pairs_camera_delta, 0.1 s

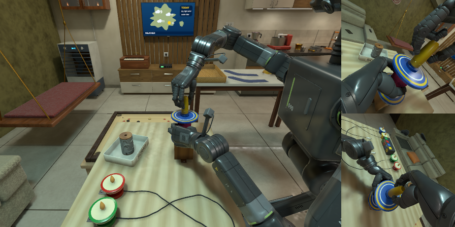R 56 -39 678, 0 88 47, -74 32 -59, 24, tips 15 27 124, 24 66 125, 7 67 125, -10 40 66, -21 39 59. L 55 59 724, 16 -10 98, 98 8 -15, 49, tips 16 -14 124, 24 -78 126, 6 -78 125, -11 -43 56, -22 -42 51. Base. Camera 537, 0 -88 -47

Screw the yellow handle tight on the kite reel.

R: position x=+0 y=+0 z=+1 rotation rx=-0.1 ry=-2.2 rz=-0.8 grip=-18 thumb thumb_x=+1 thumb_y=+12 thumb_z=-4 index index_x=-1 index_y=-5 index_z=-2 middle middle_x=-1 middle_y=-5 middle_z=-3 ring ring_x=+0 ring_y=+0 ring_z=-3 little little_x=+1 little_y=+0 little_z=-3 | L: position x=+0 y=+2 z=+1 rotation rx=-0.1 ry=+0.1 rz=-0.2 grip=-15 thumb thumb_x=+1 thumb_y=-21 thumb_z=-4 index index_x=-1 index_y=+10 index_z=-2 middle middle_x=+0 middle_y=+11 middle_z=-3 ring ring_x=+0 ring_y=+0 ring_z=+0 little little_x=+0 little_y=+0 little_z=+0 | base forward=+0 left=+0 turn_left=+0.0
